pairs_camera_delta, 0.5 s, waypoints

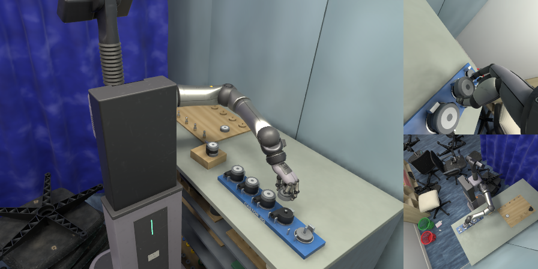R 281 196 992, -3 86 51, 62 42 -67, 28, tips 13 11 104, 12 67 105, 5 38 53, -8 36 47. Base. Camera 763, 4 -86 -51

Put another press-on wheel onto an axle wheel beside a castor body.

position x=+2 y=+28 z=-23 rotation rx=-0.6 ry=+3.5 rz=+2.1 grip=-15 thumb thumb_x=+1 thumb_y=+18 thumb_z=-3 index index_x=+2 index_y=-18 index_z=-3 middle middle_x=+0 middle_y=+0 middle_z=+0 ring ring_x=+0 ring_y=+0 ring_z=+0 | base forward=+0 left=+0 turn_left=+0.0
